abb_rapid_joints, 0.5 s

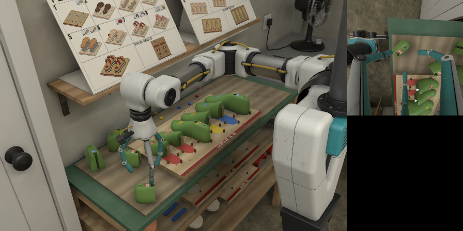R joints 87 12 -86 113 84 -96 127, 464 110 106, 3 0 -100, 89 -45 3, 81, tips 0 -47 199, 41 24 199, -40 23 200. Torso joints 319. Base. Camera -148 606 785, 59 -61 -53, -74 -67 -5
MoveAbsJ [87.1,12.5,-85.7,113.3,83.7,-95.7,127.2], vmax, fine, tool0;
g_MoveTo 81.4;
Set_thumb [0.0,-47.4,199.1];
Set_index [41.0,23.5,199.2];
Set_middle [-40.4,23.2,199.6];
Set_torso [318.7];
Set_base [0.0,0.0,0.0];

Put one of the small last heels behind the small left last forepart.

MoveAbsJ [85.8,10.2,-86.5,110.0,83.3,-94.8,142.7], vmax, fine, tool0;
g_MoveTo 82.2;
Set_thumb [0.0,-48.0,199.7];
Set_index [41.0,23.7,199.3];
Set_middle [-40.7,23.4,199.7];
Set_base [0.0,0.2,0.0];
